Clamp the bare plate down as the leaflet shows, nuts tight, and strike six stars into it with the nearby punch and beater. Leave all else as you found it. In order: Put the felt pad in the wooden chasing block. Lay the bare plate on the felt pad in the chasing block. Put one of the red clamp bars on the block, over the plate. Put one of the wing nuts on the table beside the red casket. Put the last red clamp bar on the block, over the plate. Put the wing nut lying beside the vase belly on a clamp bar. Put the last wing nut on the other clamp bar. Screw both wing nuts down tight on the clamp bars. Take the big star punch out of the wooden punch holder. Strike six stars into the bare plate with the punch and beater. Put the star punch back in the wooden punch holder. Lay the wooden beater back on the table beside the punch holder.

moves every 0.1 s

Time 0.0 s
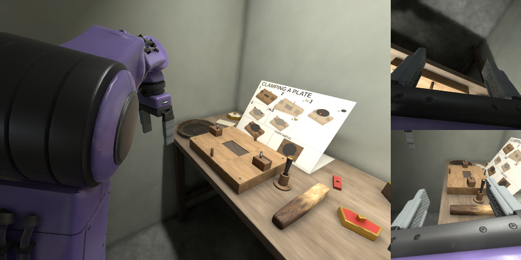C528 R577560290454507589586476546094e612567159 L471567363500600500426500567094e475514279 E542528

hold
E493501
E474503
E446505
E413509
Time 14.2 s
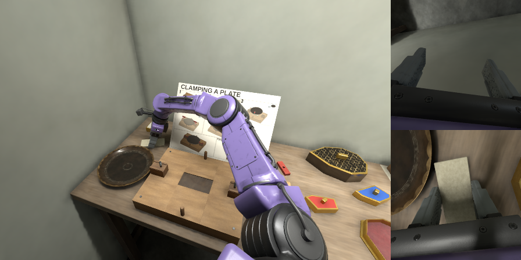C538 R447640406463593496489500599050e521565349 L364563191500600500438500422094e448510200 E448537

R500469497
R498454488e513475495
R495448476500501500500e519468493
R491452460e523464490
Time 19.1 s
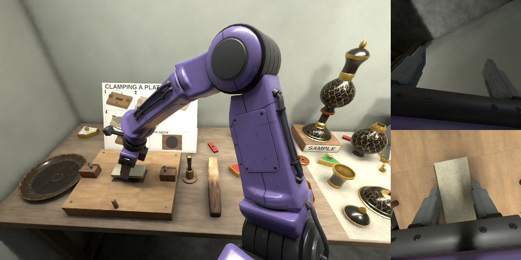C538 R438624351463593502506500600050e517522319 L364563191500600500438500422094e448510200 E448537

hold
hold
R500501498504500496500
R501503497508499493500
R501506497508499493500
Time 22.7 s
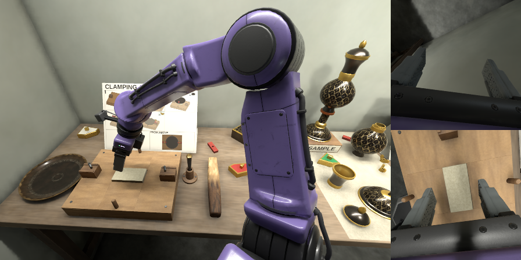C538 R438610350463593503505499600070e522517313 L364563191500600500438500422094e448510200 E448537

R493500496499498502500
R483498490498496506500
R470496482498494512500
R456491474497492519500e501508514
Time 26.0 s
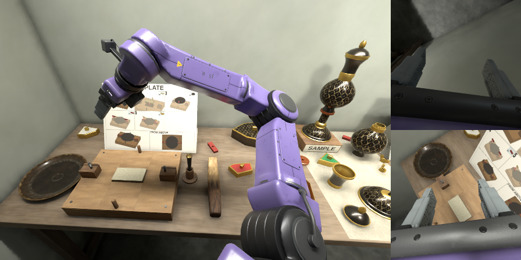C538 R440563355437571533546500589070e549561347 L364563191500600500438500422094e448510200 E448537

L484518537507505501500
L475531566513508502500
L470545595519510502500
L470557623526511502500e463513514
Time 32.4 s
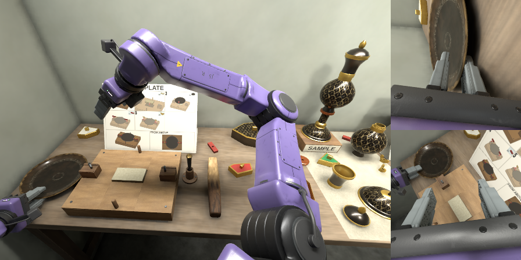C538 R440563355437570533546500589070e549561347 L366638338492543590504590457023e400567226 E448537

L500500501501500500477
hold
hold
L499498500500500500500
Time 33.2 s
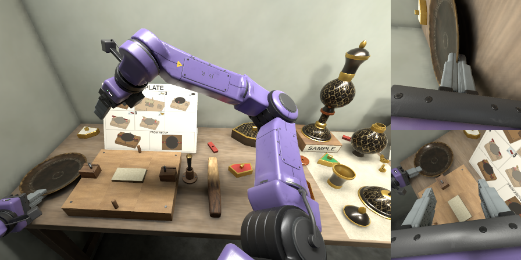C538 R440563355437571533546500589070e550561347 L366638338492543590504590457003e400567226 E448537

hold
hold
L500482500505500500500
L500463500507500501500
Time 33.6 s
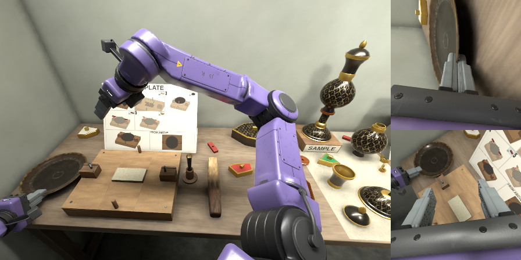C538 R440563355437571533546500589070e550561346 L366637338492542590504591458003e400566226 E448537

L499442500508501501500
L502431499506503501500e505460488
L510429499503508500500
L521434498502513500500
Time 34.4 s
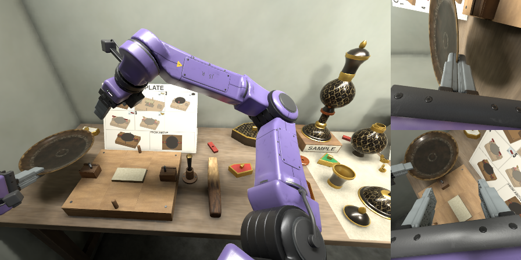C538 R440563355437571533546500589070e550561347 L384607337512538592495593462003e404545219 E448537

L579498493501518500500e505486493
L580499492501518500500e506488496
L580499492502518500500e506490497
L578501491502517500500e506492500
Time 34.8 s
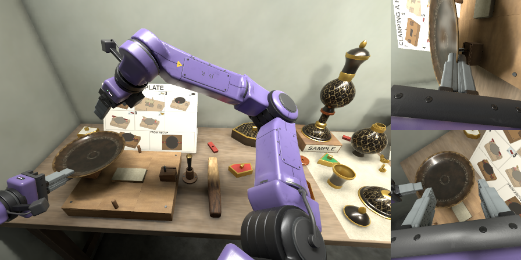C538 R440563355437571533546500589070e550561347 L408607334529538588488593464003e407540217 E448537

L572511492501518499500
L562523492501518499500
L543533495501517499500
L524537496501513500500
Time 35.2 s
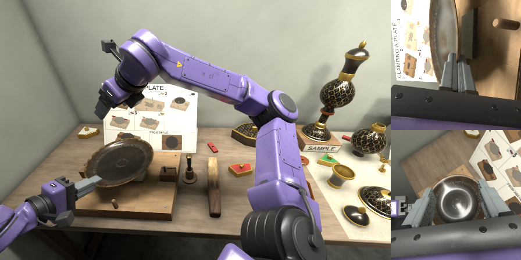C538 R440563355437571533546500589070e549561347 L427614332545538581482593467003e407542220 E448537

L509527498501508500500
hold
hold
hold
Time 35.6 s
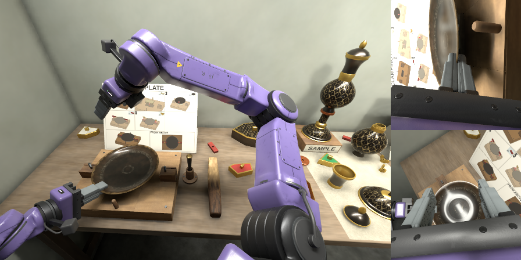C538 R440563355437571533546500589070e550561347 L428620332549538579479592468003e407546223 E448537

L500499500
L500499500502500499500
hold
hold
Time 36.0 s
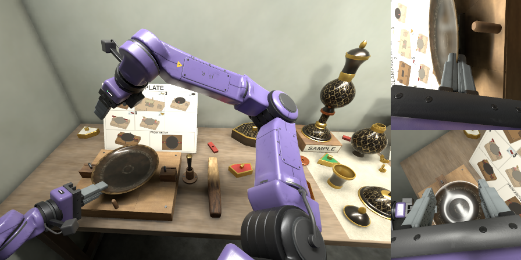C538 R440563355437571533546500589070e550561347 L429620332549537579480593469003e406547223 E448537

hold
L500499500501500499500
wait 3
L500500499
L500502499502500501500
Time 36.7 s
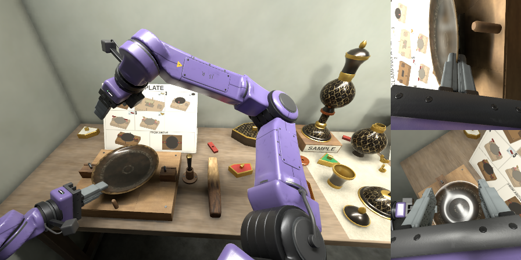C538 R440563355437571533546500589070e550561347 L428620332549537579480593469003e406547223 E448537

L501504498502500502500
L501506498502500502500
L501507498
L501507499
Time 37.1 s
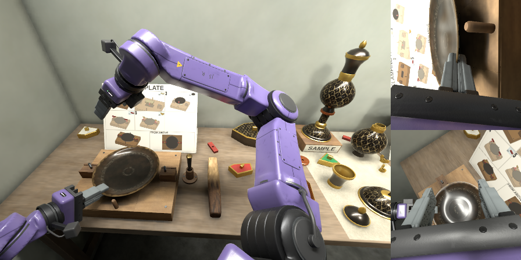C538 R440563355437571533546500589070e550561347 L429622331548538579478593470003e405548223 E448537

L500507500
L500506500
L500507500
L500505500
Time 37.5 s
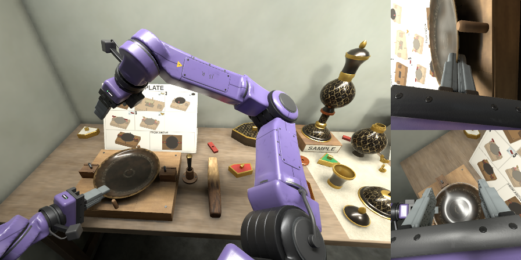C538 R440563355437571533546500589070e550561347 L429625331548538579478593470003e405550223 E448537

L500503500
hold
hold
L500501500500500500511
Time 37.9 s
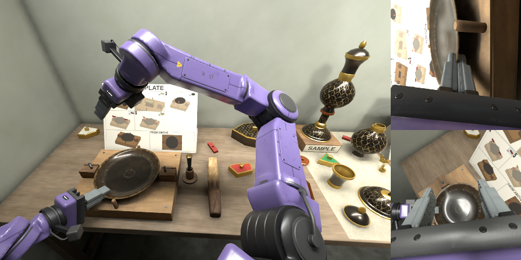C538 R440563355437571533546500589070e550561347 L429625332548537579478593470003e404551224 E448537

hold
hold
hold
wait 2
L495496491e501491494
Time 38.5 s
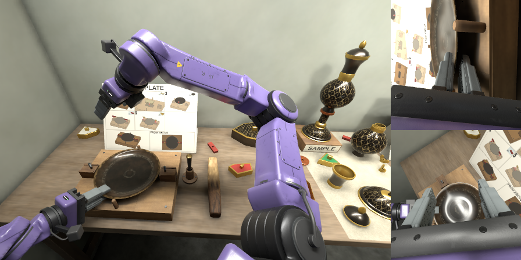C538 R440563355437571533546500589070e550561347 L429626332548537579478593470014e404551224 E448537

L490492482e498486486
L485488474499499499500
L484487472498497498500
L485486474496492494500
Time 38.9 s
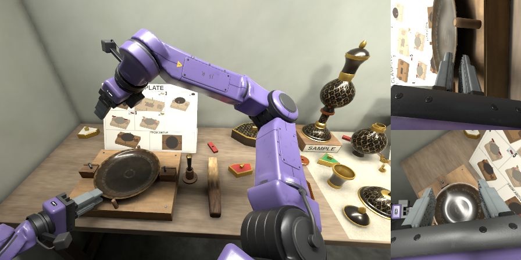C538 R440563355437571533546500589070e550561347 L425623325548537580479593469014e403546219 E448537

L487486477494487490500
L489486479493484487500
L489486480492482486500
L489486480492482485500
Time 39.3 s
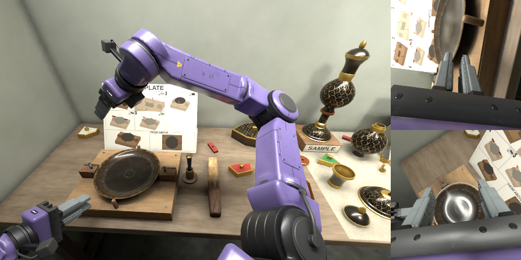C538 R440563355437571533546500589070e550561347 L421618318539538584495592461014e401542209 E448537

L489486479492482485500
L489486479492482485500e500486470
L489486479492481485500e502485471
L489486479491481485500
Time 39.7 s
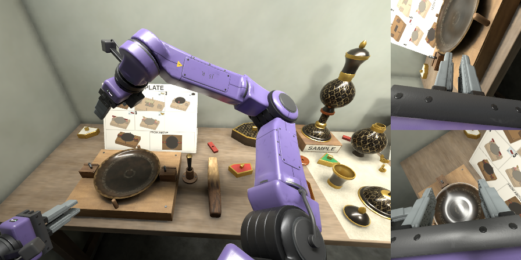C538 R440563355437571533546500589070e550561347 L417614312528540587518587454014e400537200 E448537

L490487478491481485500
L490487478491482485500
L490487478492482485500
L489487478492482485500
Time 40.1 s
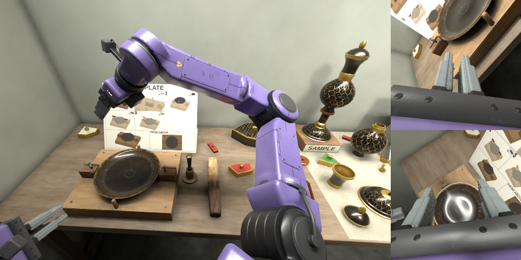C538 R440563355437571533546500589070e550561347 L414610305517545588542578453014e403532191 E448537

L489487478492481485500
L489487478491481485500
L490487478491481485500
L490487478492481486500
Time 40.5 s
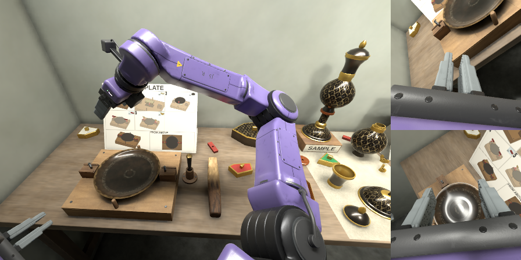C538 R440563355437571533546500589070e549561347 L410605298507551586563565457014e408526184 E448537

L490487477492481486500
L490488477492481486500
L490487477491481485500
L490487477491481485500
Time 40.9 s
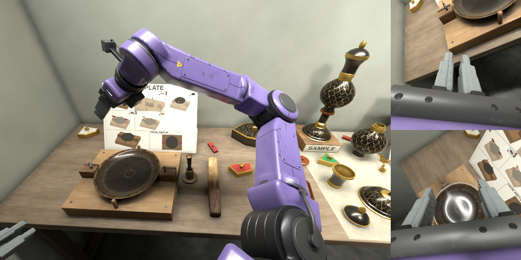C538 R440563355437571533546500589070e549561347 L407601291498558582580550467014e416520178 E448537

L490487477491482485500
L490488477492482485500
L490488477492482485500e511497477
L490488476492481485500e504502475
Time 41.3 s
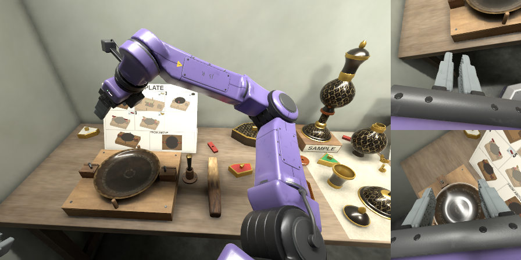C538 R440563355437571533546500589070e549561347 L404597283492566575592533481014e420518171 E448537

L491487476491481485500e495510471
L490487476491481486500e489515470
L489487476491481486500e486518472
L490487476491481486500e486518475
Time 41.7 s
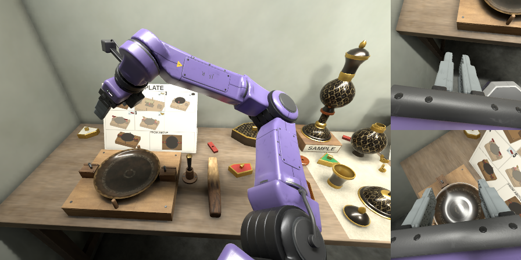C538 R440563355437571533546500589070e550561347 L401593276489574566599517498014e418522162 E448537

L491488476492481485500e488517479
L493489479493483487500e491514484
L494491483494487489500e494511488
L496495489496492493500e496506494
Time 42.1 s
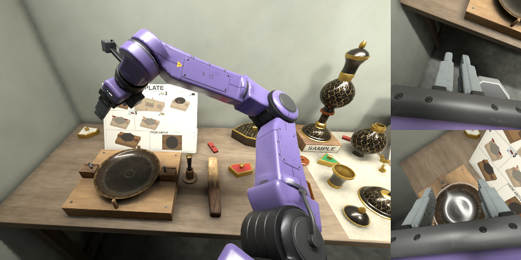C538 R440563355437571533546500589070e550561347 L398590269488581558599503516014e415527156 E448537

L498497495e498503498
L500499499499498499500e499501500
Le500500501
L500500500
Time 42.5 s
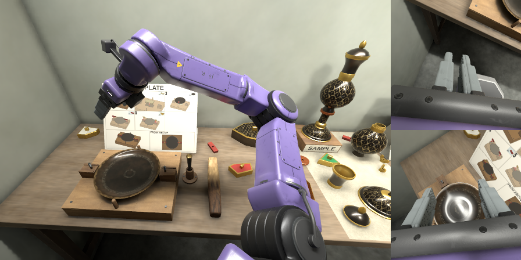C538 R440563355437571533546500589070e550561347 L398589268489582556598500520014e414527155 E448537

hold
B499500500
B495500502
B490500503
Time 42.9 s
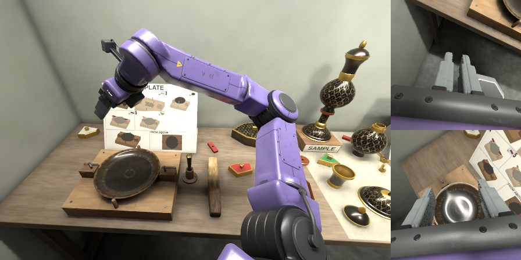C538 R440563355437571533546500589070e550561346 L398589268488582556598500520014e415527155 E448537

B484500505
B478500506
B472500508
B467500509
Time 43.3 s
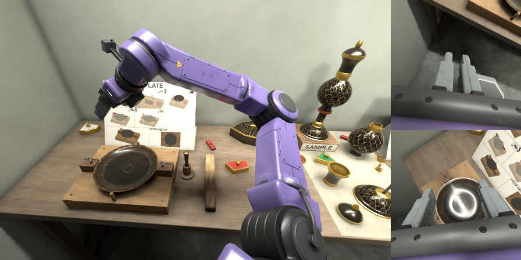C538 R440563355437571533546500589070e550561347 L398589268489582556598500520014e415527155 E448537

B462500511
B457500513
B452499516
B447499517
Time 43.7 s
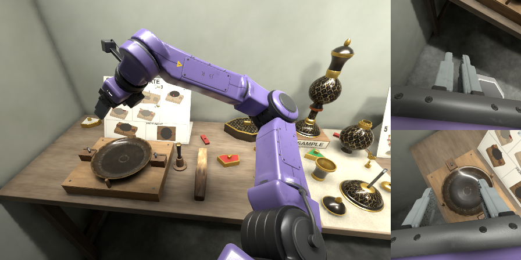C538 R440563355437571533546500589070e550561346 L398589268488582556598500520014e415527155 E448537

B443499518
B439499518
B436499521
B432499522
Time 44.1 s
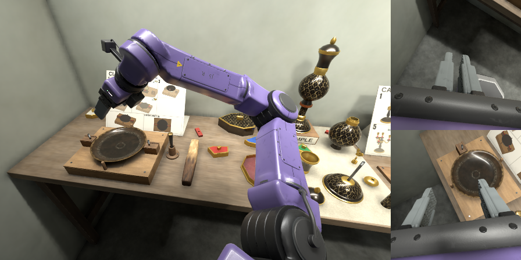C538 R440563355437571533546500589070e550561347 L398589268488582556598500520014e414527155 E448537

R500499499 B429499522
B426498524
L501499499 B424498525
B423498525
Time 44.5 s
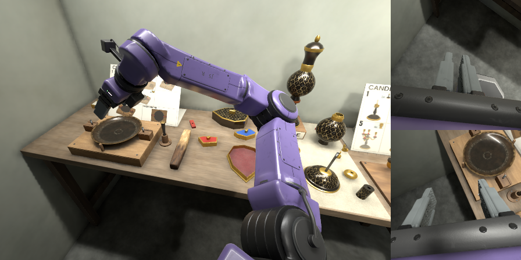C538 R440563355437571533546500589070e549561347 L398589268488582556598500520014e414527155 E448537

B421498524
B420498525
B419498525
B419498525
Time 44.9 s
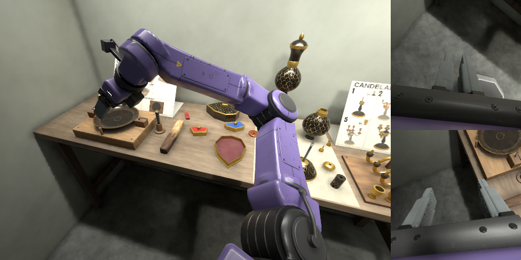C538 R440563355437571533546500589070e549561347 L398589268488582556598500520014e414527155 E448537

L500500500 B420498526
B420498525
B421498525
B422498524
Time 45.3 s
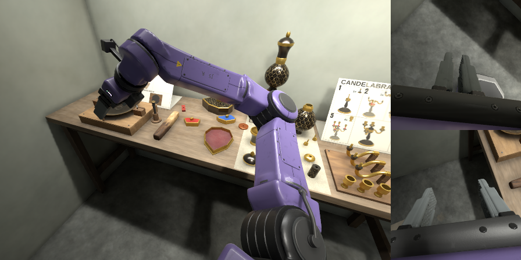C538 R440563355437571533546500589070e550561347 L398589268488582556598500520014e414527155 E448537

B425498524
B427498523
B430498522
B433498521
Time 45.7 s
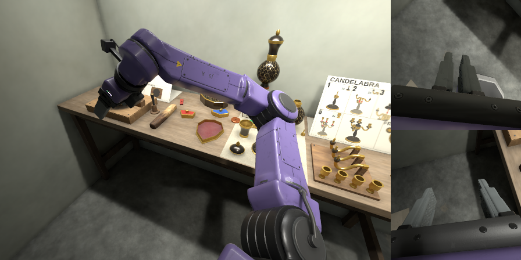C538 R440563355437571533546500589070e549561347 L398589268488582556598500520014e414527155 E448537

B436499519
B439499518
R500501501 L500500501 B443499517
B448499518
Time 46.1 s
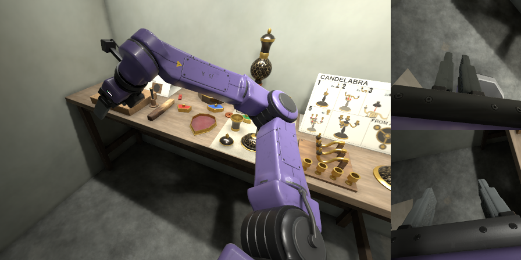C538 R440563355437570533546500589070e549561347 L398589268488582556598500520014e414527155 E448537

B453499515
B458499513
B463499511
B468499509
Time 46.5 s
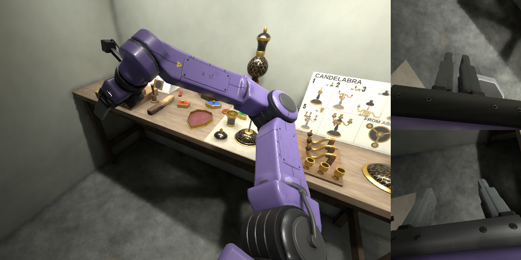C538 R440563356437570533546500589070e549561347 L398589268488582556598500520014e414527155 E448537

B473500507
B478500505
B484500504
B490500504
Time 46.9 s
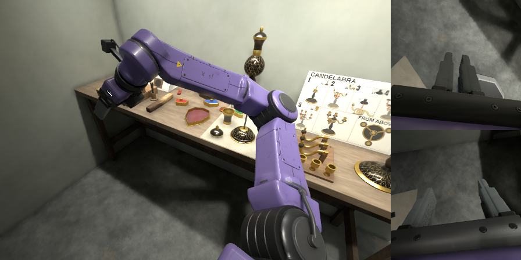C538 R440563356437570533546500589070e549561347 L398589268488582556598500520014e414527155 E448537

hold
L499501501 B500500500
B503500496
B505500490
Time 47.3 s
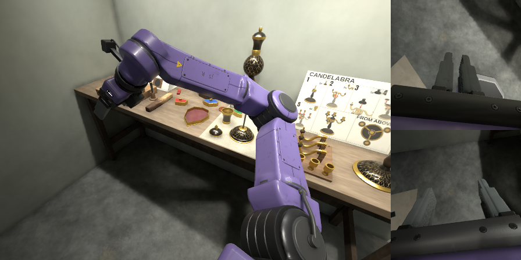C538 R440563356437571533546500589070e550561347 L398589268488582556598500520014e414527155 E448537

B507500483
B509500478
R501500501 B510499473
B512499468
